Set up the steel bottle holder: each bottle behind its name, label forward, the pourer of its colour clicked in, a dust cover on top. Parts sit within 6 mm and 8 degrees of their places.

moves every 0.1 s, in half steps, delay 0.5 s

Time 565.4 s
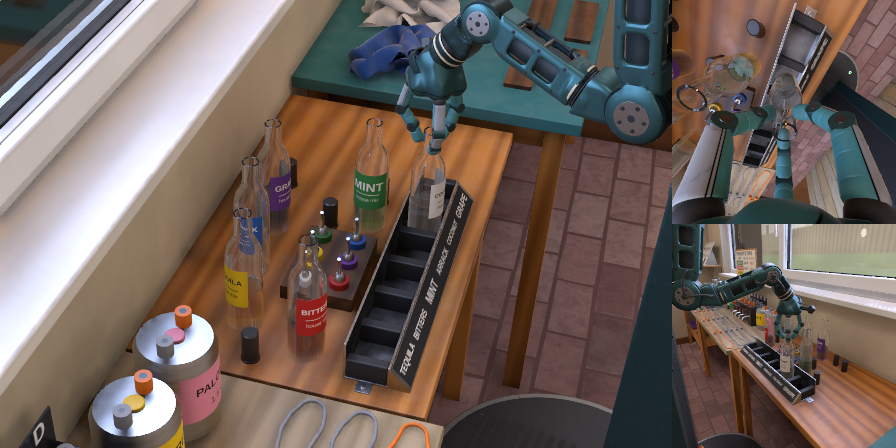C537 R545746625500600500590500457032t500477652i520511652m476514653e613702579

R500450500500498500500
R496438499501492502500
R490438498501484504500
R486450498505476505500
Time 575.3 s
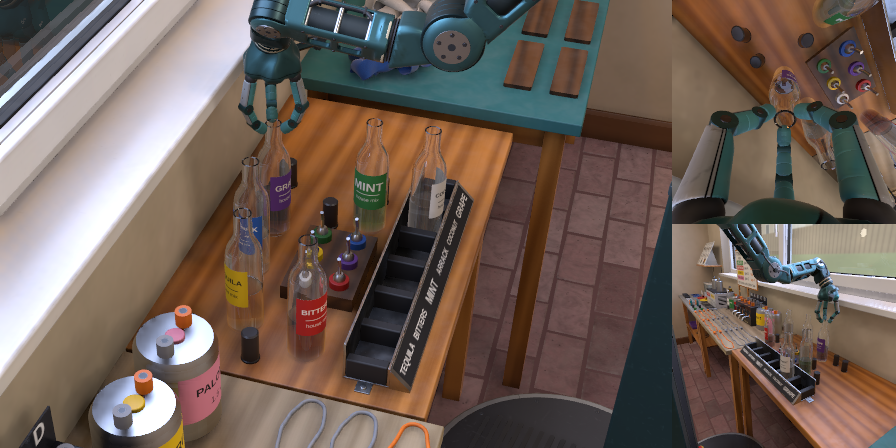C537 R480746631500600500509500400024t500481653i519511653m482510654e546686600

Ri468482476
R500498500i468482476
R500476500
R502450500t500524486i470483479m532482477
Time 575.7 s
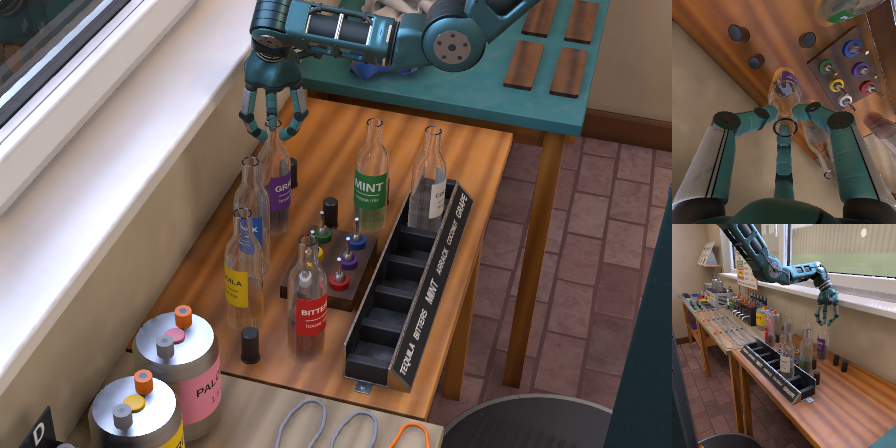C537 R480747631500600500508500400021t500482652i517510652m484509652e546686600

R507428506502498500500t500525485i469483477m533481475
R519424513500496500500t500526484i468482476m534480473
R541426525500494500500
R560438538500490500500i468482476
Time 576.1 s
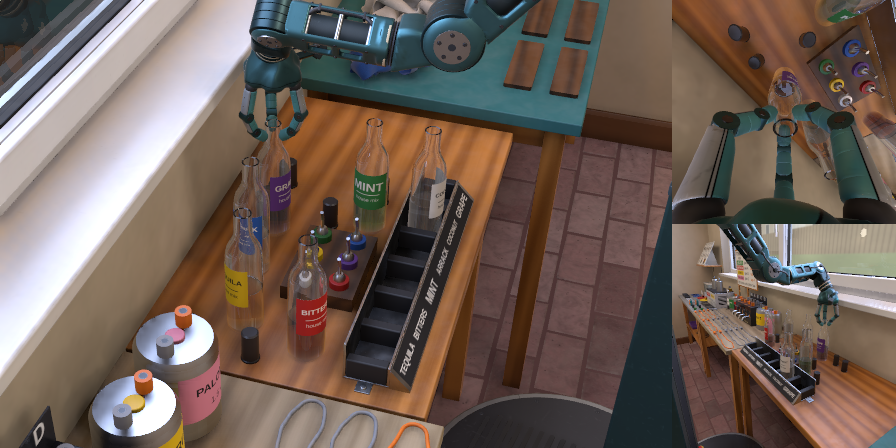C537 R481746631500600500508500400021t500482652i517510652m484509652e547686600

R576454548500490500500
R588468553500492500500
R594480551500494498500
R598490546500496498500
